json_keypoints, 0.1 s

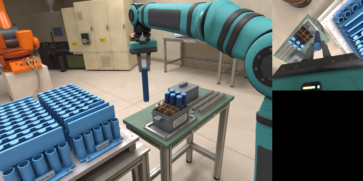R 543 -363 309, 0 1 -100, 78 62 1, 26. Camera 211 358 536, 43 -82 -38, -90 -44 -8
{"arm": {"points": [542.9, -363.5, 428.8, 525.6, -376.9, 308.6, 561.2, -348.5, 309.0]}}

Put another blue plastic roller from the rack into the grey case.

{"arm": {"points": [487.8, -400.5, 409.8, 478.8, -405.5, 289.9, 496.0, -395.2, 289.8]}}
